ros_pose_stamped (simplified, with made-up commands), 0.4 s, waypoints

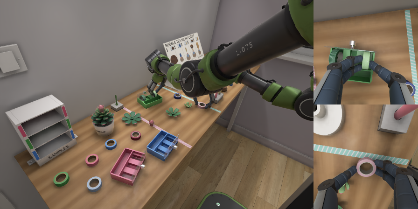R 442 -233 819, 0 0 -100, -95 -30 0, 38, tips 0 -28 145, 12 28 146, -12 27 146. L 680 -107 849, 30 1 -95, -16 -99 -6, 12, tips 0 14 144, 12 -15 146, -12 -15 146. Base. Camera 131 523 1354, 52 -62 -58, -75 -66 4
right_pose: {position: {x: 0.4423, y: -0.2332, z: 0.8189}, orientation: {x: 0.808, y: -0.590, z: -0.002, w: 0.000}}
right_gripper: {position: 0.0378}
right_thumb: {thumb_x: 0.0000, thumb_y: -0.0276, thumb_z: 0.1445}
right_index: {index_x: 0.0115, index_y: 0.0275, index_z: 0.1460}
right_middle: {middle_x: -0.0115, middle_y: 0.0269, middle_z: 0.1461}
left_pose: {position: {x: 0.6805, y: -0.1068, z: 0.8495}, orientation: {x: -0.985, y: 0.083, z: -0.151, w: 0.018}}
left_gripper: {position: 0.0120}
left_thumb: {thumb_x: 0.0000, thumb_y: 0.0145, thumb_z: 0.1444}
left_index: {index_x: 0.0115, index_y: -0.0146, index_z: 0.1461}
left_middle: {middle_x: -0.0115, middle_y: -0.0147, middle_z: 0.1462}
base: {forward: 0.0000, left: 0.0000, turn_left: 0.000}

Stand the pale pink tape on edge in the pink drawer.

right_pose: {position: {x: 0.4423, y: -0.2330, z: 0.8188}, orientation: {x: 0.808, y: -0.590, z: -0.002, w: 0.000}}
right_gripper: {position: 0.0232}
right_thumb: {thumb_x: 0.0000, thumb_y: -0.0170, thumb_z: 0.1415}
right_index: {index_x: 0.0115, index_y: 0.0185, index_z: 0.1440}
right_middle: {middle_x: -0.0115, middle_y: 0.0193, middle_z: 0.1443}
left_pose: {position: {x: 0.6805, y: -0.1068, z: 0.8604}, orientation: {x: -0.985, y: 0.083, z: -0.151, w: 0.018}}
left_gripper: {position: 0.0202}
left_thumb: {thumb_x: 0.0000, thumb_y: 0.0184, thumb_z: 0.1442}
left_index: {index_x: 0.0115, index_y: -0.0190, index_z: 0.1462}
left_middle: {middle_x: -0.0115, middle_y: -0.0191, middle_z: 0.1463}
